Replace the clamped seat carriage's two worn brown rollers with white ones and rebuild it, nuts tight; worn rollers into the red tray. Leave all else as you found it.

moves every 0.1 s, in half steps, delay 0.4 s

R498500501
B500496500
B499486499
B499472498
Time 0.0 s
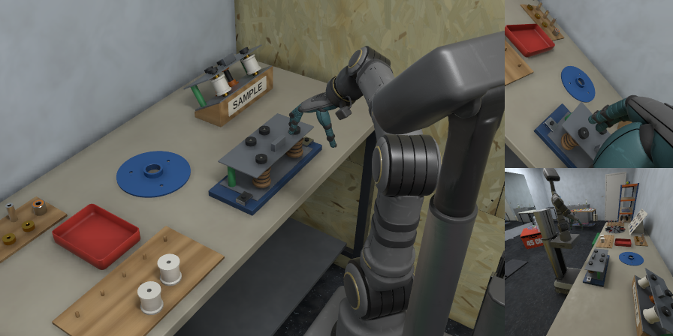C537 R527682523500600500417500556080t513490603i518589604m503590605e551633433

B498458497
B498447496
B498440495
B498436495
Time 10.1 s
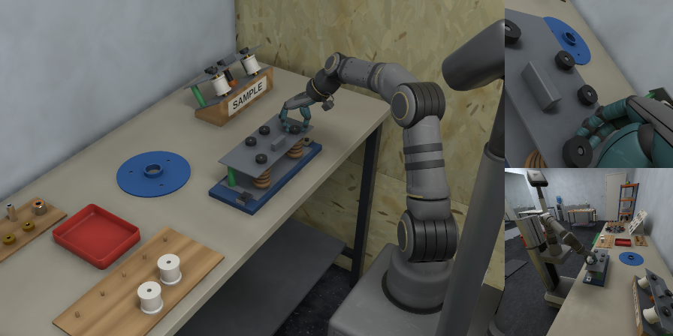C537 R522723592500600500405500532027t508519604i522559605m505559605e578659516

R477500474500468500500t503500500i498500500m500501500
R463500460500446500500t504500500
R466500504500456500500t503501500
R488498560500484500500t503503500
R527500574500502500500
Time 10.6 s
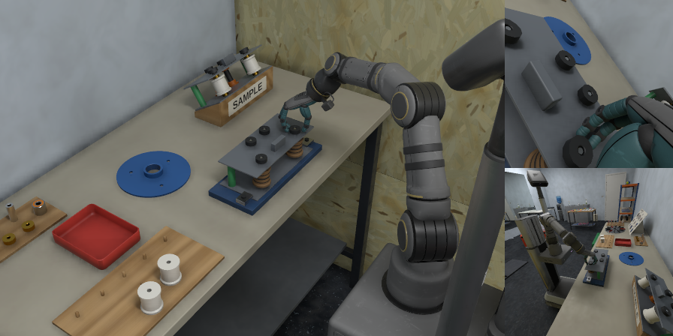C537 R522723592500600500405500531030t509517604i522560605m505560605e578659516

R560500548t496511499
R555502474500492500500t496512499
R530498413500480500500t499504500
R477498411500480500500t499500500
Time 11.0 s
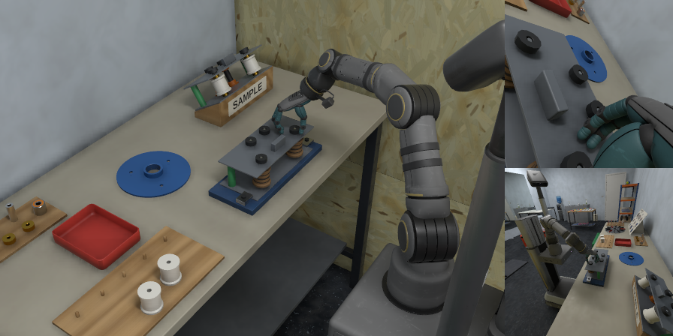C537 R519723593500600500401500513040t517508605i520560605m505561605e577663521

R444500447t500498500i500491499
R448500524500506500500t500498500m501492499
R472500585500518500500m501497500
R522500587500520500500m500499500
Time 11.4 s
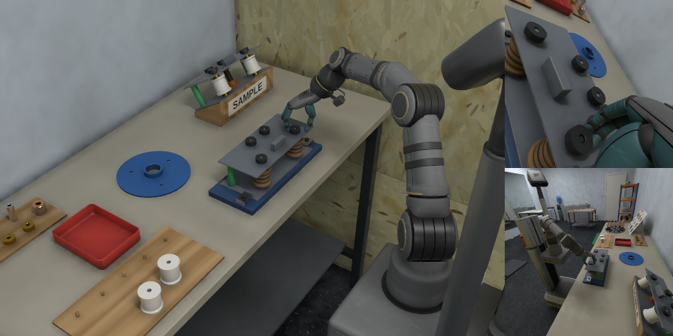C537 R525723591500600500400500510034t512520604i520568606m504566606e579663521

R559502554502512499500t493505500
R553502478500494500500t492510499
R528500415500482500500t498504500
R477498411500480500500t500501500
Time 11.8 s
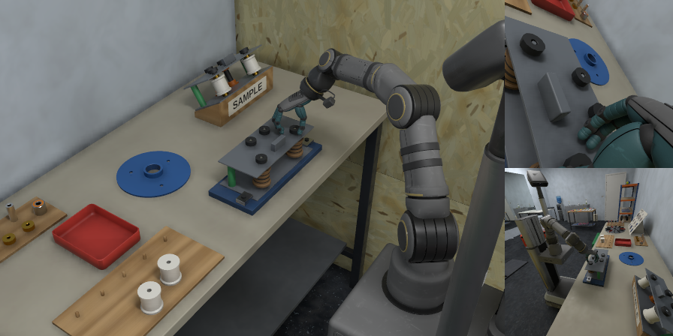C537 R519723590500600500400500509034t519513605i520560605m505560605e577663521

R442500445499488498500
R447500522499504498500
R472500585500518500500
R523500589500520500500
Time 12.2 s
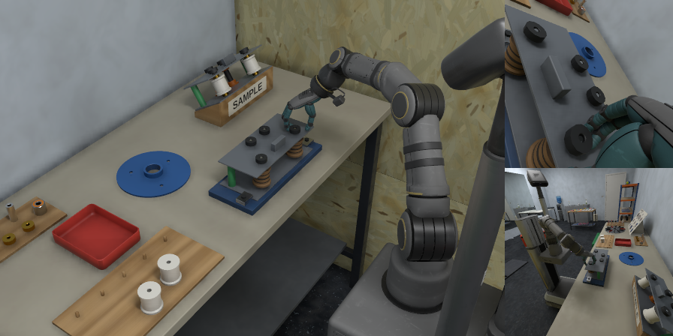C537 R525723591500600500400500510035t512519604i519568606m504565606e579663521

R562502554501512502500
R553502478500494500500t491510499
R528498415500480500500t497504499
R476498409500480500500t500501500
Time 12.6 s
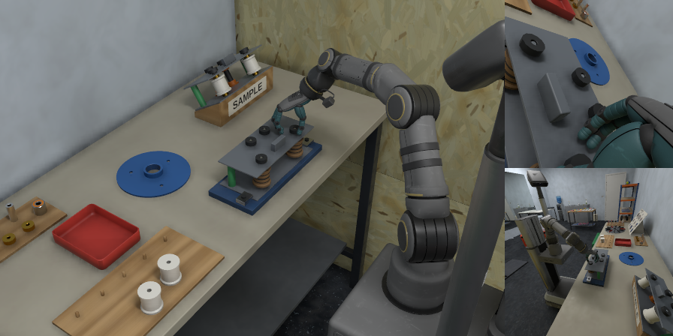C537 R519723592501600499401501511037t522510605i520560605m505561605e577663521

R442500445
R449500521500504500500
R472500585500518500500
R522500587500520500500
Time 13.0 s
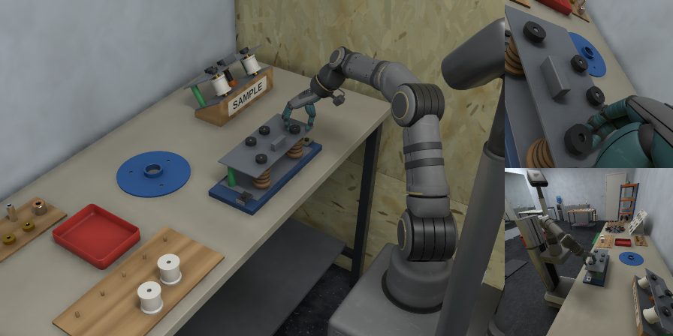C537 R525723591500600500400500510035t512519604i519568606m504565606e579663521

R559502554t492504499
R553502478500494500500t491510499
R528498415500480500500t497504499
R477498411t500501500
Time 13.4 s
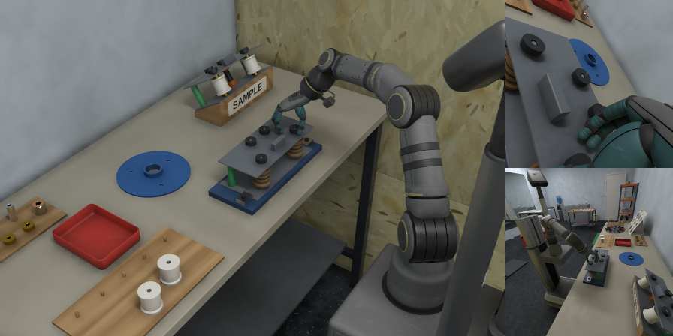C537 R519722592500600499401500511037t522510605i520560605m505561605e577663521

R442500445
R447500522500504500500m501493499
R472500585500518500500
R523500589500520500500m500499500
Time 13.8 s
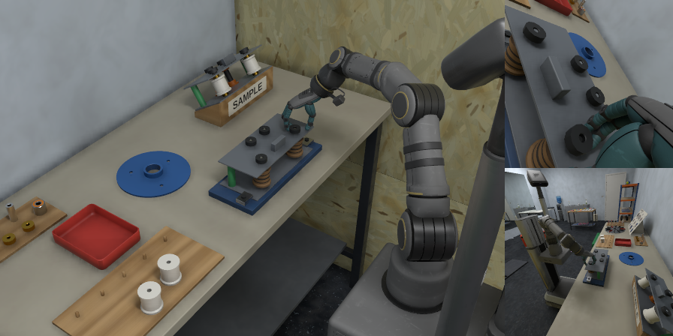C537 R525723591500600500400500510035t512519604i519568606m504565606e579663521

R561502553502512499500
R554502477500494500500t491510499m500501500
R528498415500480500500t497504500
R477498411500480500500t500501500
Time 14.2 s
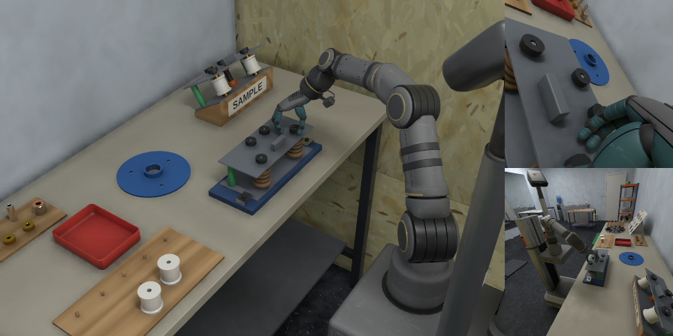C537 R519722592500600499401500511037t522510605i520560605m505560605e577663521

R445500441
R462500495500498500500m501493499
R493500536500508500500
R515500543500510500500
